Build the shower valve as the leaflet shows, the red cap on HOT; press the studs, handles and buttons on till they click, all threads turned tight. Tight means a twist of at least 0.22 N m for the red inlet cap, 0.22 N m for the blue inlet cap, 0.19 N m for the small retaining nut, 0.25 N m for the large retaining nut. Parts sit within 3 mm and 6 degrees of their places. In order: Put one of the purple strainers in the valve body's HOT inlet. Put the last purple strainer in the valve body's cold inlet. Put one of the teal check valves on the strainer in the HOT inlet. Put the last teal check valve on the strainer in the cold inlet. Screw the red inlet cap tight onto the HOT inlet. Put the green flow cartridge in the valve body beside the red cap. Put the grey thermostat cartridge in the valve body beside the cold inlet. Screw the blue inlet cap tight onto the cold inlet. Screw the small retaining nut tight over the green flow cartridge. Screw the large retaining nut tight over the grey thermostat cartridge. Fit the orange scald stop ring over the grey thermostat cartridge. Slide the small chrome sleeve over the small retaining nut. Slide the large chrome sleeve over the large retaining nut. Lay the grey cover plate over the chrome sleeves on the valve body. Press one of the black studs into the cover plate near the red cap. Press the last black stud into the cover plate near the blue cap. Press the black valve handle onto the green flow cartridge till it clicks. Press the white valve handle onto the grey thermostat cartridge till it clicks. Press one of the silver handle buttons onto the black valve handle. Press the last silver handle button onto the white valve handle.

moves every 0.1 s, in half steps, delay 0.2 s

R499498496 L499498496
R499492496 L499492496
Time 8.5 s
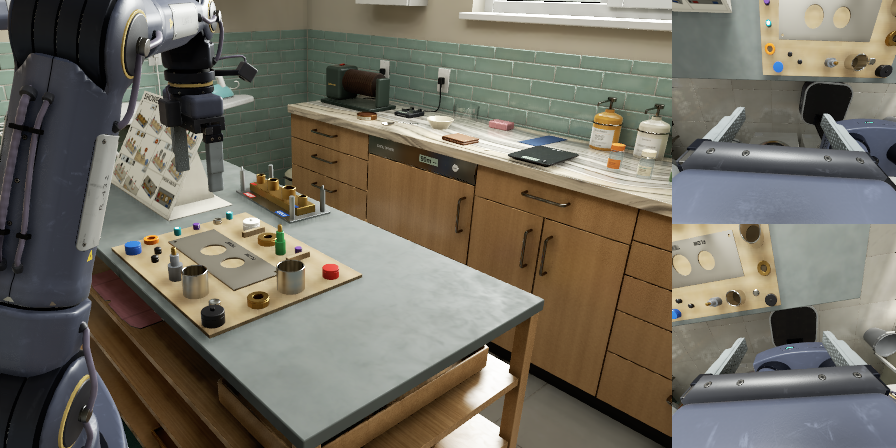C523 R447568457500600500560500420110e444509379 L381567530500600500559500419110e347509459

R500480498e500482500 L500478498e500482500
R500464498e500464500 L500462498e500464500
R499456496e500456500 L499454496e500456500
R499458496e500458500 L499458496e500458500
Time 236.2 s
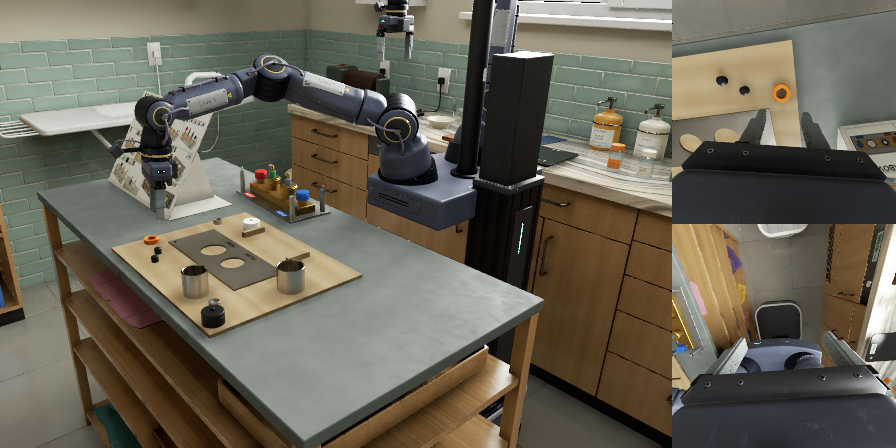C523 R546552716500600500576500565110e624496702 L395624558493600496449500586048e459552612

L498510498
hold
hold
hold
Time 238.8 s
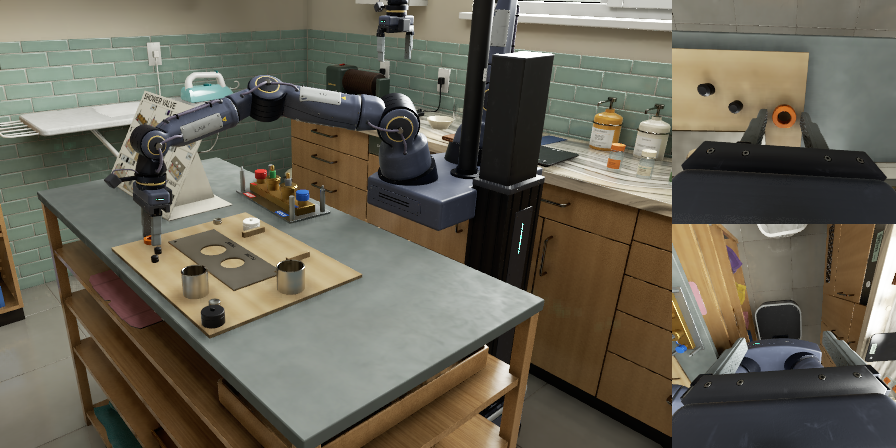C523 R547552717501600500576499565110e624496702 L393638555492600494441500581042e457564607

hold
hold
L504482501
L511464504
L535452524
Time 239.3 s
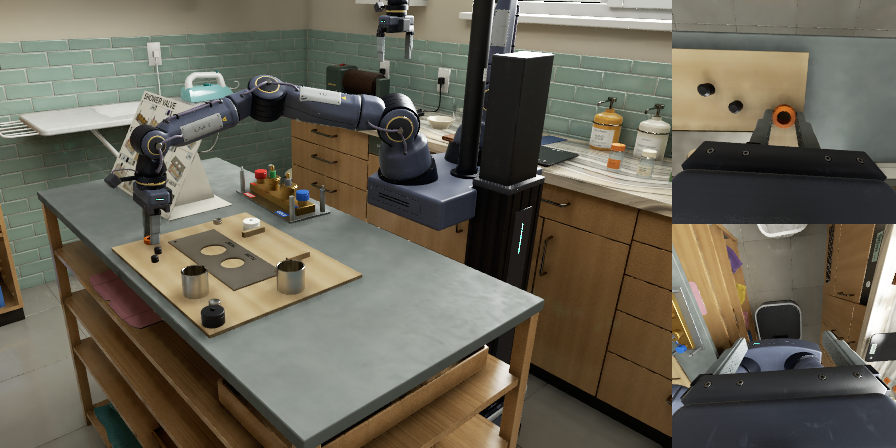C523 R547552717501600500576499565110e624496702 L393638555492600494441500581032e457564607

L562448550e519424584
L585450570e532410604
L599458576e546410600
L605462579e559410593
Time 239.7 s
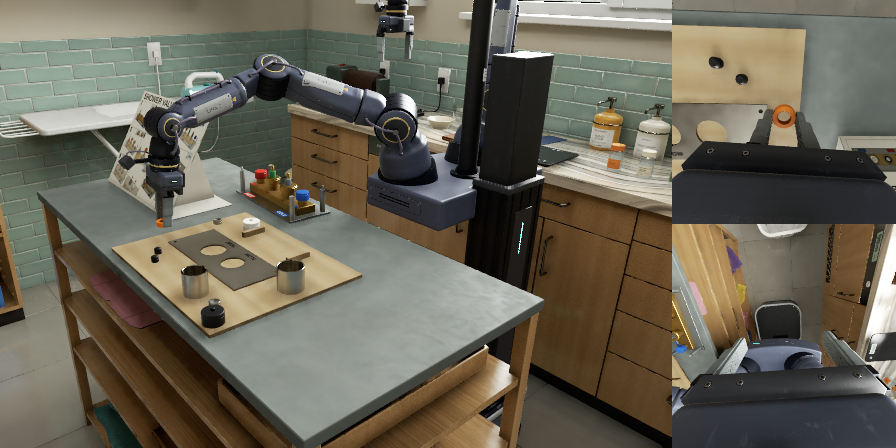C523 R547552717501600500576499565110e624496702 L402628562491599494441500581032e459552617

L605466579500500498500e567418582
L604466581e574424576
L604466583e584428573
L601466580e589438566
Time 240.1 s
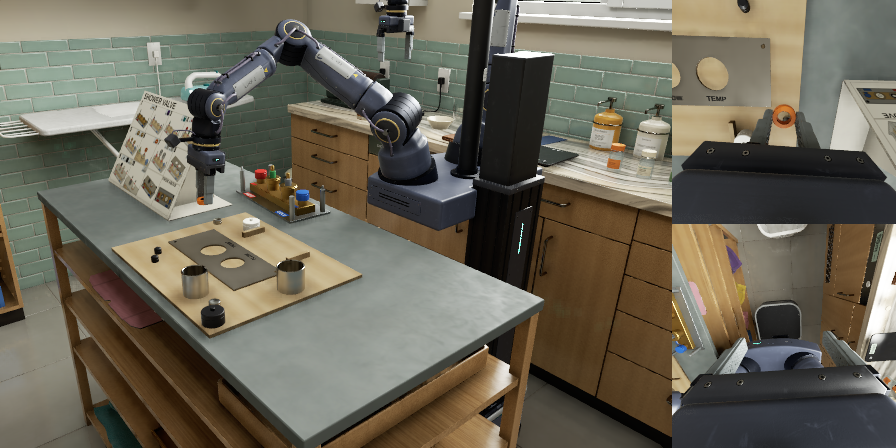C523 R547552717501600500576499565110e624496702 L423621579491599494441500581032e471533637

L606466581e601444568
L603466579e605456567
L604466581e614468569
L600466582e620484572
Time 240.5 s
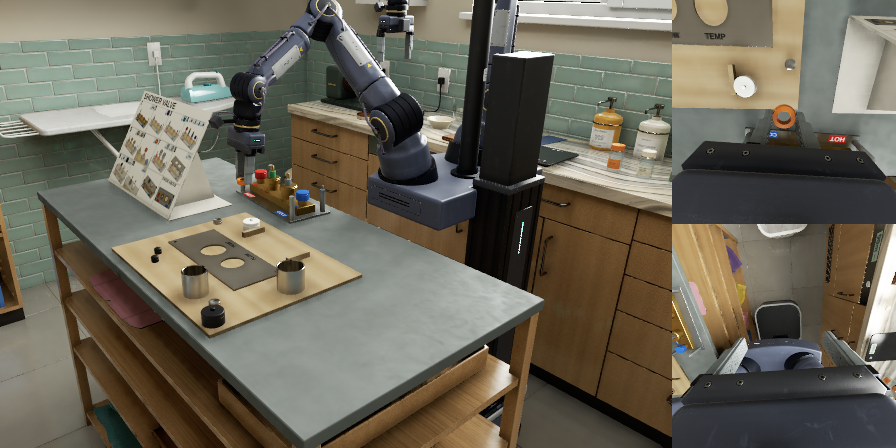C523 R547552717501600500576499565110e624496702 L445614597491599494441500581032e491518651

L594472583e622498572
L567506570e582510553
L539542550e534514531
L517550526e498510513
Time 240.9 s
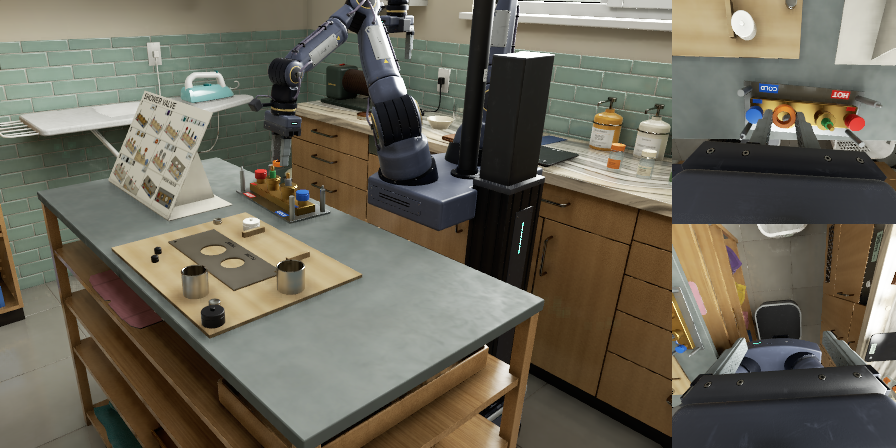C523 R547552717501600500576499565110e624496702 L465608615491599494441500581032e517514666

L505540507e484504503
L502520500
hold
hold
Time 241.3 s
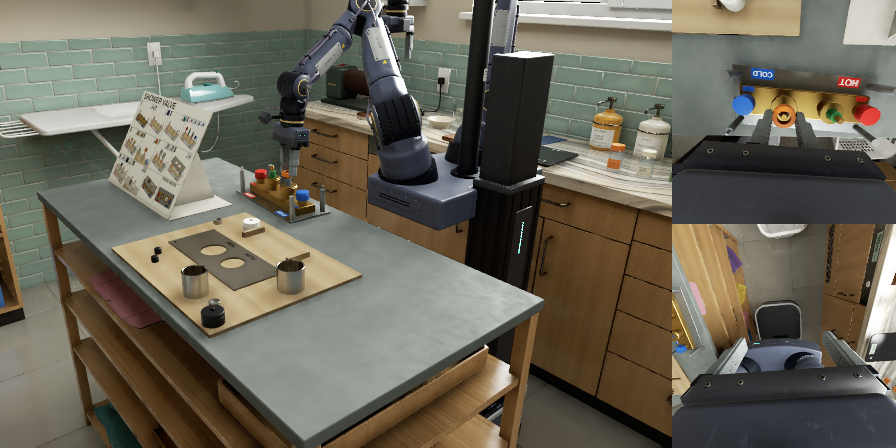C523 R547552717501600500576500565110e624496702 L468617620492600494441500581032e519516670

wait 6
L500500498
hold
L502500498
L502500498
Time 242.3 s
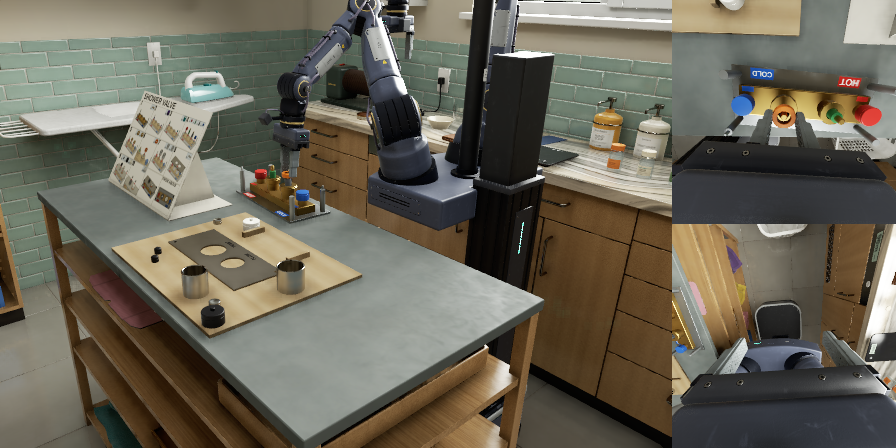C523 R547552717500600500576500565110e624496702 L468618620492599494441500581032e519516670

hold
hold
L502504498
L502508500
L502510500
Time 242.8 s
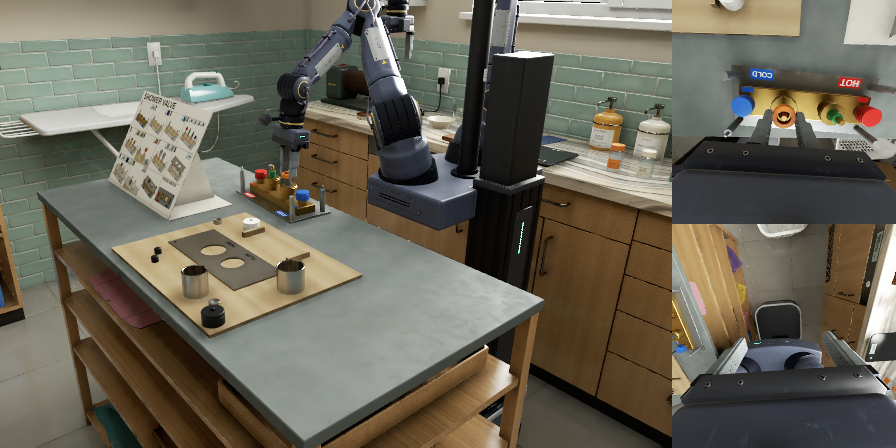C523 R547552717501600500576500565110e624496702 L468618620492600494441500581032e518516670

L502510498
L502510498
L502510500
L502510500
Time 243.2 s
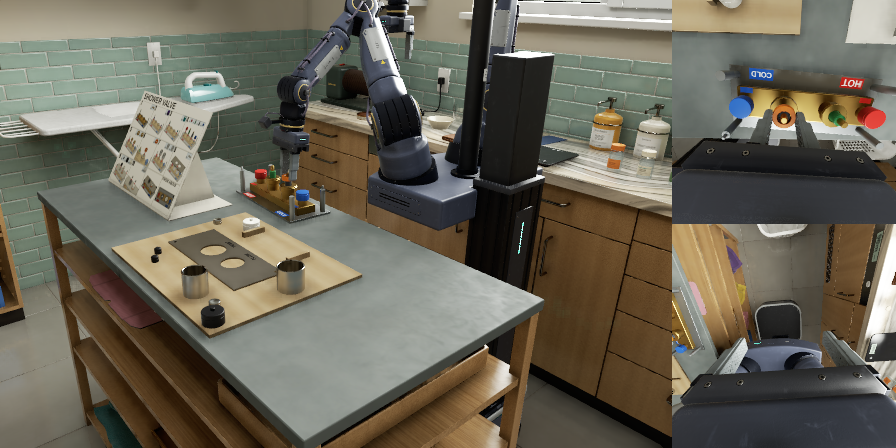C523 R547552717500600500576500565110e624496702 L468620620492600494441500581032e517516670

L502510498
L502510498
L502508500
L502504500
